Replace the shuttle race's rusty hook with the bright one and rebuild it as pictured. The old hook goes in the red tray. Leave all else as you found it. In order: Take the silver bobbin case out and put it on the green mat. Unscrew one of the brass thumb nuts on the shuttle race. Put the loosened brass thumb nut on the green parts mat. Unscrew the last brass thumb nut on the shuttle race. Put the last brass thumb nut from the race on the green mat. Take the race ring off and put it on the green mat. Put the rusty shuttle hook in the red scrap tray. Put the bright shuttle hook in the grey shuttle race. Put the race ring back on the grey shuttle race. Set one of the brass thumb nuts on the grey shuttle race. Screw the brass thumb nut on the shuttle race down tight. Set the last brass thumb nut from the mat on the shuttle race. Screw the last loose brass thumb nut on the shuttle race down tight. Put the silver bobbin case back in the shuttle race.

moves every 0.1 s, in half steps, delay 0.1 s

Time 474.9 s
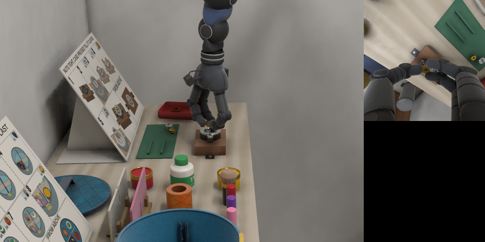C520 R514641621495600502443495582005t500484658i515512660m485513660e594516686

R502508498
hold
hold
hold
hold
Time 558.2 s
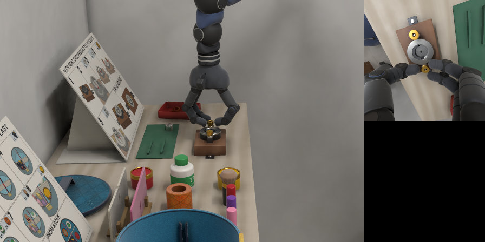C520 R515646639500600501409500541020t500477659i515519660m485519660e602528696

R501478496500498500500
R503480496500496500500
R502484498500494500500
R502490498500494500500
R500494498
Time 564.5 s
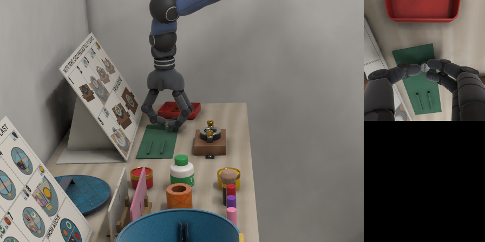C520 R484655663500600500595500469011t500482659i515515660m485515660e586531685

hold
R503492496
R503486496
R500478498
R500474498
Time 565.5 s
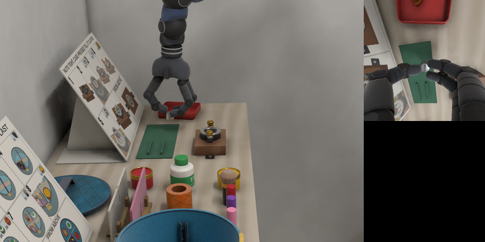C520 R487643660489599505596512474011t500482658i515515660m485515660e593526689

R561460431508490520500e559484531
R567474426504490511500e541486519
R565484424500490500500e517490506
R565494424497490487500e497492495
R562500427492488478500e481492486
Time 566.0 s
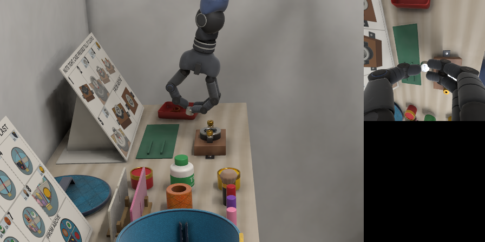C520 R503636642477597509596524484011t500482658i515515660m485515660e606521696

R552510439492488472500
R536518454490490471500
R520520474491494476500
R508518489494496482500
R505514497
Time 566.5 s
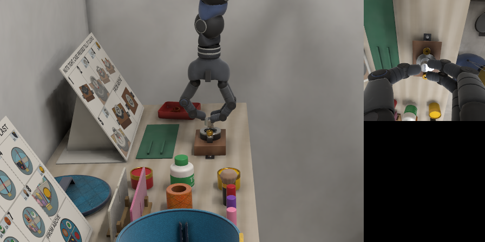C520 R514640630497600501600503491011t500482658i515515660m485515660e600520691

R502508498499498496500
hold
hold
hold
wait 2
R501500496t500505498i500495498m500496498
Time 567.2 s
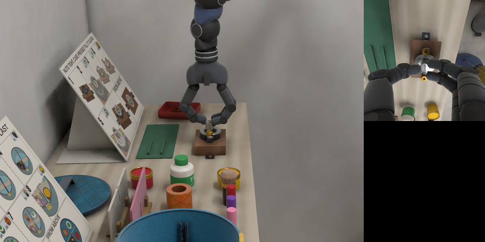C520 R514642630500600500600499492011t500482658i515515660m485515660e597521690

R501504494
R501506496m500495498
R501506496t500505497
R502506498
R502508498
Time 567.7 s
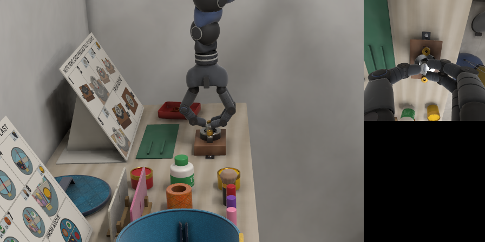C520 R514644630501600500600499492010t500481659i515515660m485514660e596522690

R502508498500498502500
R501508496t500504497i500496498m500497498
R501506496
R500506498i500497498
R500506498
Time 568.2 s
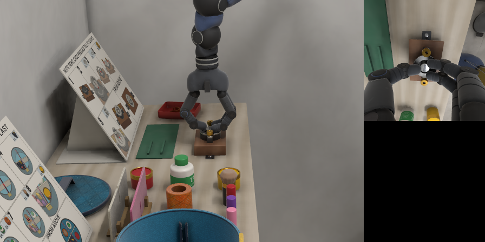C520 R514647630500600499600500493011t500481658i515515660m485515660e596524691

R500506498t500505498i500495498m500496498
Rm500495498
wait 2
R500502498t500502499i500497499m500497499
R500498498t500499500i500499500m500499500
Rt500498500i500502500m500502500
Rt500497500i500503500m500503500
R501498496t500496500i500504500m500505500
Rt500496500i500506500m500507500
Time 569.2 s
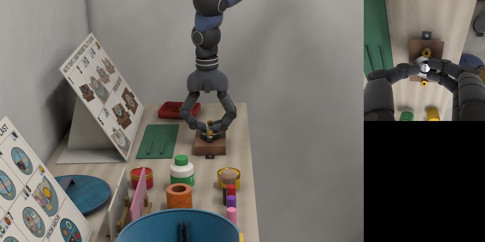C520 R514647630500600499600500493014t500480658i515517660m485516660e596524691

R503496496i500507500m500507500
R502492498i500506501m500503501
R502488498t500499501i500502501
R500486498t500500501i500499500m500499500e499492496
R500488498
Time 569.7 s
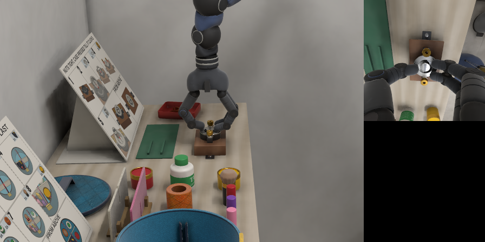C520 R514646630500600499600500493025t500476658i515524660m485523660e596524691

Ri500499500
hold
hold
hold
R503488496
R503476496
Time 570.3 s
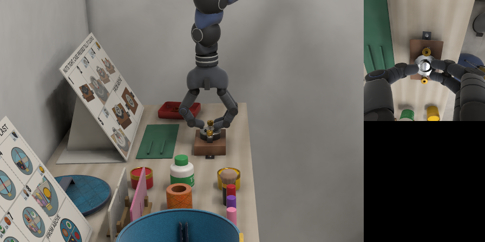C520 R514645630500600499600500493024t500476659i515523660m485523660e597522690

R503462496502500500500
R505452497502500502500t500496500i500504500m500504500
R509442496503500507500t500487501i500512501m500513501
R515438495504500509500t500485507i500517510m500518510
R520434490504500511500t500487508i500514509e538472512
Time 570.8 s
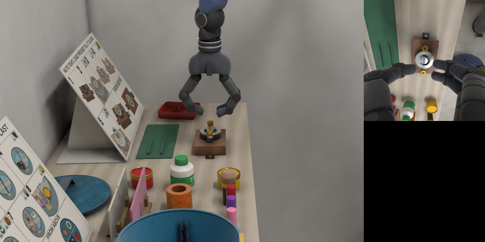C520 R515633630496600501600504493039t500468660i515530661m485530661e601518691

R527434487505500513500e542472513
R536436485505500515500e551478519
R542440484505500515500t500498502
R548450484505500513500t500500501
R549458482505500513500
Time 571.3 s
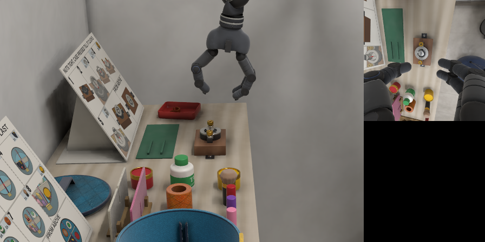C520 R524617627482598505598518494061t500458668i515541669m485541670e613511695

R547466481504500511500t500501499
R543474482502500509500t500499500
R535484487501500506500t500499500e529498510
R525488489502500502500
R514492493502500500500
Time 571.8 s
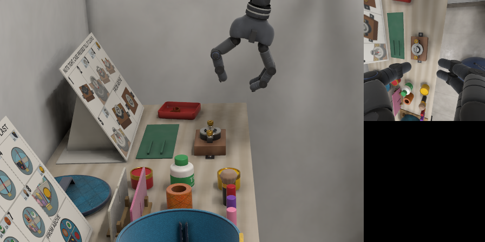C520 R534611623473596508596528494060t500458668i515541669m485541670e623509698

hold
hold
hold
hold
hold
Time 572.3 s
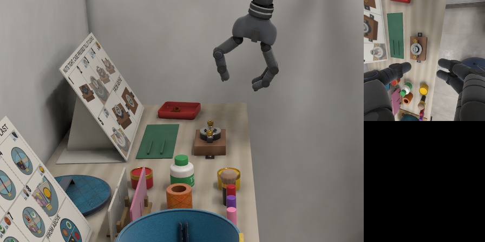C520 R535610623473596509596527494061t500458668i515541669m485541670e623508698

hold
hold
hold
hold
hold
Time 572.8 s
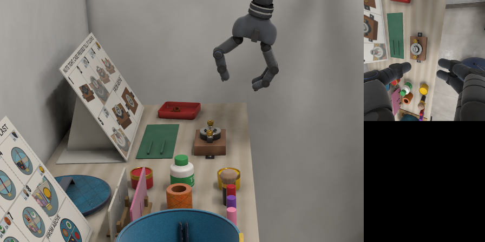C520 R535610623473596509596527494061t500458668i515541669m485541670e623508698

done
